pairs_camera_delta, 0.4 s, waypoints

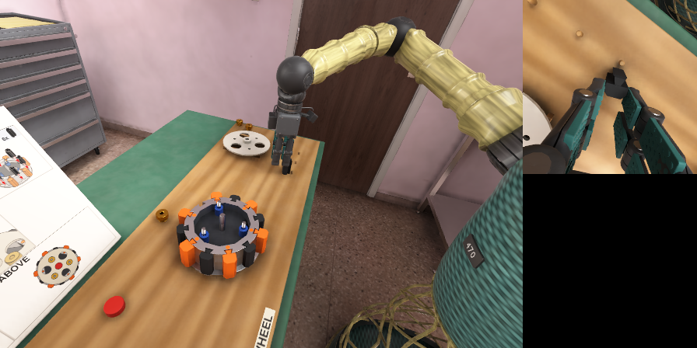R 56 -50 733, -10 79 60, 1 61 -80, 22. Camera 463, 10 -79 -60

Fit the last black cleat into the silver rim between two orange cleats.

position x=-20 y=-15 z=-40 rotation rx=-0.7 ry=+4.3 rz=+3.3 grip=-22
